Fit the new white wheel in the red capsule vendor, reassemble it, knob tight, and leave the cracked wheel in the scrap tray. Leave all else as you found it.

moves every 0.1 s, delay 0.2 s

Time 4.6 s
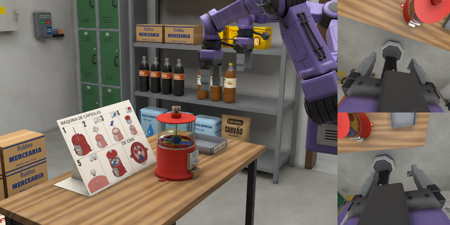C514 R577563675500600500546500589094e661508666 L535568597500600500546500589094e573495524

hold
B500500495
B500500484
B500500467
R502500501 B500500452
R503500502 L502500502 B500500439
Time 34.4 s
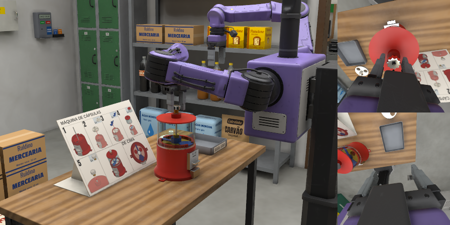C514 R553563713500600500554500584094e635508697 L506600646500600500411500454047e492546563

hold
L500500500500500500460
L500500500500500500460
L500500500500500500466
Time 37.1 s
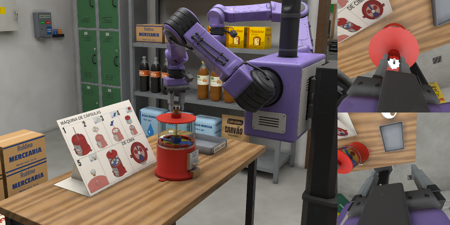C514 R553563713500600500554500584094e635508697 L506600646500600500589500546033e510514568

L502500499500435500500
L502500499500435500500
L502500499500435500500e529487514
L502500499500435500500
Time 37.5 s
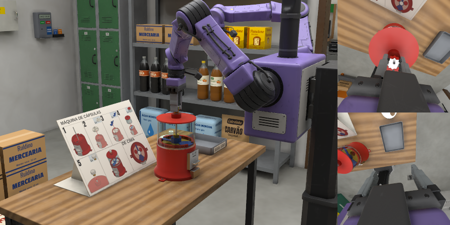C514 R553563713500600500554500584094e635508697 L506600646499600500518500598033e522506573

L502500499500435500500
L502500500500435500500
L502500500500435500500e528496514
L502500500500438500500
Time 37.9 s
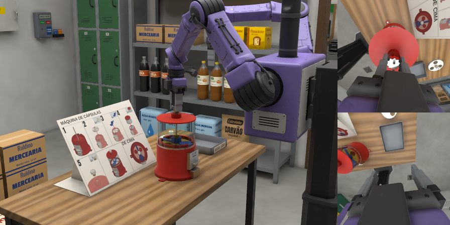C514 R553563713500600500554500584094e635508697 L506600646500600500442500581033e533503579

L502500500500457500500
hold
L501500500500494500500
hold
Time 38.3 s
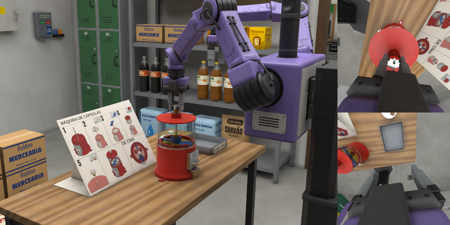C514 R553563713500600500554500584094e635508697 L506600646500600500405500531033e539502582

hold
L501500500500501500514
hold
hold
hold
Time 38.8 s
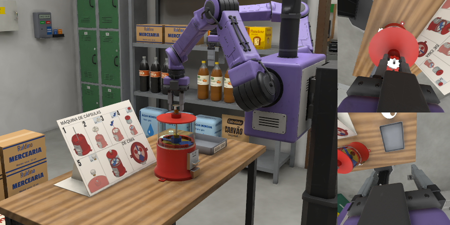C514 R553563713500600500554500584094e635508697 L506600646500600500403500526033e540502582

hold
hold
L500500500500504500500
L500500500500522500500
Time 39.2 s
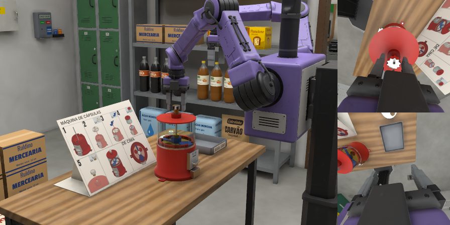C514 R553563713500600500554500584094e635508697 L506600646500600500403500526047e540502582

L500500500500544500500
L500500500500559500500e473502486
L500499500500564500500
L499500500500565500500
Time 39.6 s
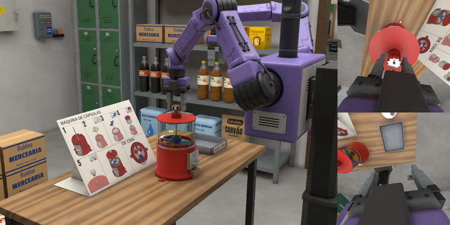C514 R553563713500600500554500584094e635508697 L506600646500600499412500548047e537502581

L500500500500565500500
L500500500500565500500e469511484
L500500499500565500500
L500500500500565499500
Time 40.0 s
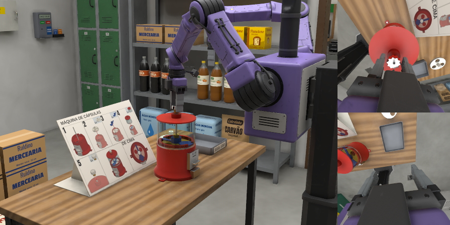C514 R553563713500600500554500584094e635508697 L506600646499600500473500596047e527504576

L500500500500565500500e471517487
L500500500500565500500
L500500500500565500500
L500500499500565500500e476521490
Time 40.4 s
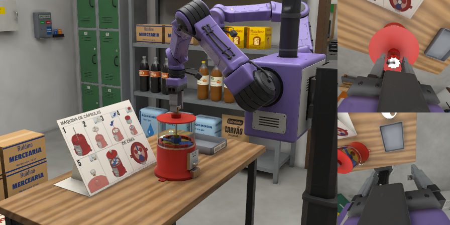C514 R553563713500600500554500584094e635508697 L506600646500600500551500586047e516509571

L500500500500565500500
L500500499500565500500e478524491
L500500500500565500500
L500500500500565500500e481525494
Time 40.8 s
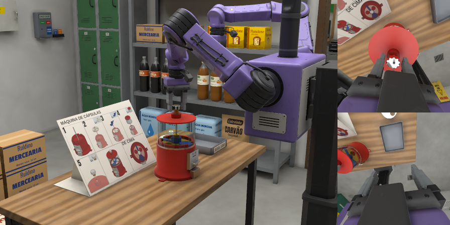C514 R553563713500600500554500584094e635508697 L506600646500600500597500523047e507516567

L500500500500565500500
L500500500500565500500e484525496
L500501500500565500500
L500501500500565500500e487526497
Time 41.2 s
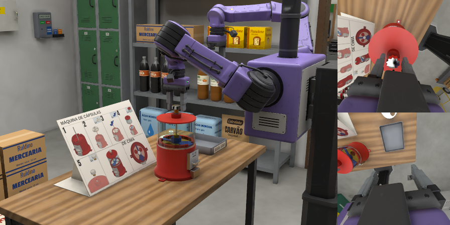C514 R553563713500600500554500584094e635508697 L506599646501600500584500445047e501525565

L500500500500565500500
L500500500500565500500
L500500500500565500500e491524498
L500500500501565500500
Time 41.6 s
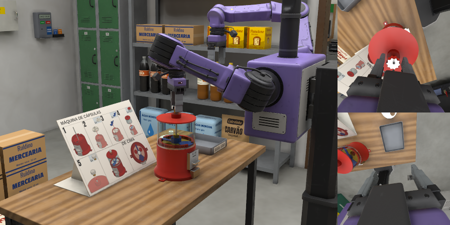C514 R553563713500600500554500584094e635508697 L506600646501600500518500402047e496533564

L500500499501565500500e492526499
L500500499500565500500
L500500499500562500500e495524501
L500500500500543500500
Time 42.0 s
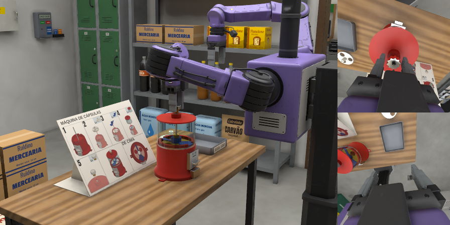C514 R553563713500600500554500584094e635508697 L506599646501600500442500419047e493542563

L500501500500522500500
hold
L500500500500501500460
L500499500500499500460
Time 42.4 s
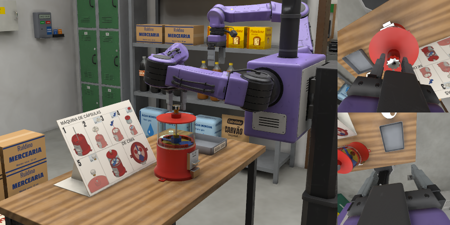C514 R553563713500600500554500584094e635508697 L506600646500600500407500464047e492548564

L500499500500499500460
L500500500500500500490
L500500500500500500490
L500500500500500500490
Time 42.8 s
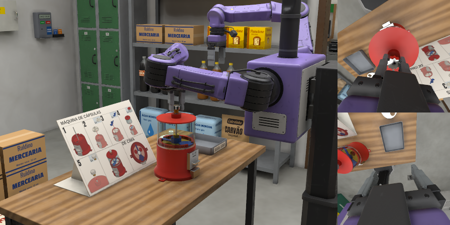C514 R553563713500600500554500584094e635508697 L506600646500600499407500464033e492548564

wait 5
L500499500500477500500
L500499500500455500500e503483499
L500499500500439500500
L500499500500436500500e505478499
L500499500500435500500
